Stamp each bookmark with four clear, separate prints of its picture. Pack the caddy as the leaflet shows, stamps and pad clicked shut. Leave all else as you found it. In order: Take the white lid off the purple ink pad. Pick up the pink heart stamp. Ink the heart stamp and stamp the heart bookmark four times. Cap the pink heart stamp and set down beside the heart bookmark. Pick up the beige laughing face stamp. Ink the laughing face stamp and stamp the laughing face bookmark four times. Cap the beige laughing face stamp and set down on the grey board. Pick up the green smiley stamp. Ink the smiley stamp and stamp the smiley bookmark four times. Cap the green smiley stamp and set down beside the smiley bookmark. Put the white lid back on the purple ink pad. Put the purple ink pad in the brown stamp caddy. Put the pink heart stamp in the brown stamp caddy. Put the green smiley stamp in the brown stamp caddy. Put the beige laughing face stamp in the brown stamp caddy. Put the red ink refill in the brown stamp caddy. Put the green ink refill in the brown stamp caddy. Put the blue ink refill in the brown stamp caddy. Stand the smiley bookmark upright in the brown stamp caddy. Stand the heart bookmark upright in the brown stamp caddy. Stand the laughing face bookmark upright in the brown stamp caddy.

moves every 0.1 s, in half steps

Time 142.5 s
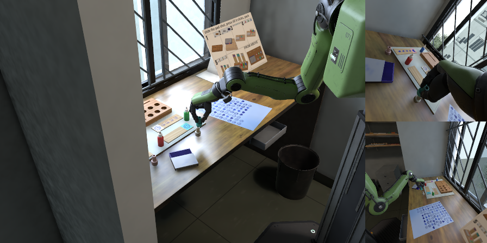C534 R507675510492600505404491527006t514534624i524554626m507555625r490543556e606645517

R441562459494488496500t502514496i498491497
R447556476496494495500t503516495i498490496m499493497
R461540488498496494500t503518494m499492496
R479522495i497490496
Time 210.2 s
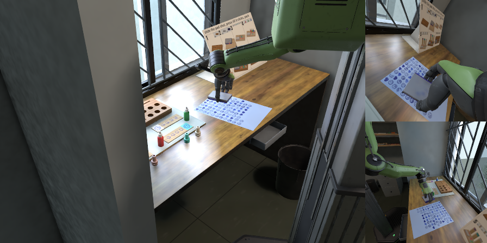C534 R531669552498600498542502591060t515508624i523583625m507583625r490543556e589592513

R408472528497464503500
R410470523500464504500
R409470519500464504500
R408470517500462504500
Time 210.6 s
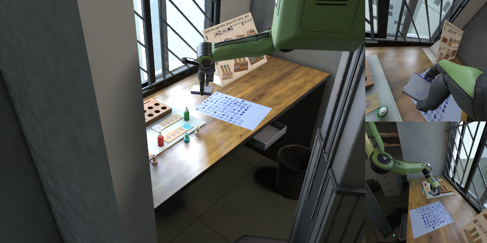C534 R512663557497600496517504599060t515508624i523583625m507583625r490543556e580593516

R406470513500462506500
R407470509502462506500
R406470503502464506500
R405468493501464504500
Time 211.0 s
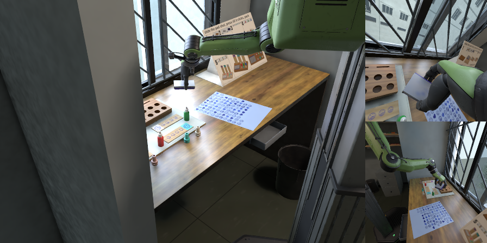C534 R492658558495600496490503599060t515508624i523583625m507583625r490543556e570594516

R401468483501462504500
R401466477503462501500
R401466473503462501500
R405466467503464501500
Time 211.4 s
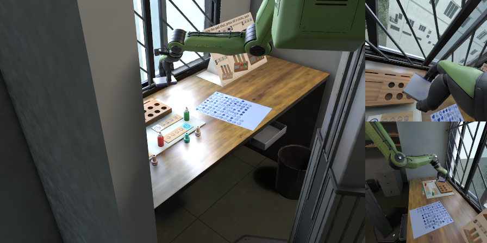C534 R472651553495600496464502593060t515508624i523583625m507583625r490543556e557595513

R407466460503464501500
R409466450503466501500
R413464442500466500500
R414464440502466499500
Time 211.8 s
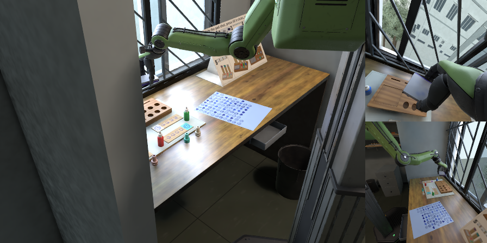C534 R454644543496600496442501581060t515508624i523583625m507583625r490543556e544596508

R415464439502466499500
R424470444503470501500
R438476453503476501500
R466486473502486499500
